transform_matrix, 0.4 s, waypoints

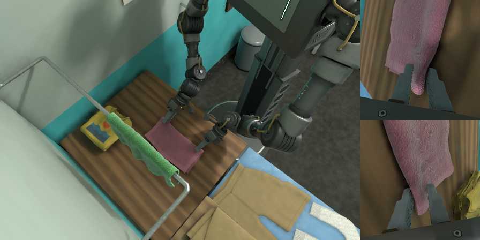R 503 -83 789, 76 11 -64, 62 16 76, 22. L 449 128 789, 78 -3 -63, -62 -17 -76, 22. Base. Camera 733 437 1882, -23 -39 -89, -84 54 -2
right matrix: -0.187 0.624 0.758 0.503 0.981 0.161 0.110 -0.083 -0.054 0.764 -0.642 0.789; gripper: 0.022
left matrix: 0.080 -0.623 0.778 0.449 -0.986 -0.165 -0.031 0.128 0.148 -0.765 -0.627 0.789; gripper: 0.022
base: 0.000 0.000 0.000

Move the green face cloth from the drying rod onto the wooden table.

right matrix: -0.187 0.621 0.761 0.470 0.981 0.160 0.110 -0.093 -0.053 0.767 -0.639 0.795
left matrix: 0.080 -0.620 0.781 0.417 -0.986 -0.166 -0.030 0.121 0.148 -0.767 -0.624 0.795
